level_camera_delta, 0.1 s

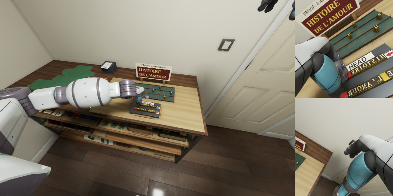R 395 44 406, 0 100 0, 20 0 98, 119, tips 21 -14 152, 30 130 154, 6 130 155. L -53 569 488, 1 100 0, -20 1 -98, 0, tips 30 -54 101, 26 -61 153, 8 -55 93. Base. Head 12 47. Camera 627, 0 74 68, 100 0 0

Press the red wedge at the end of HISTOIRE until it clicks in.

R500501500 L499509497500500500500t499499499i500502501m500500500
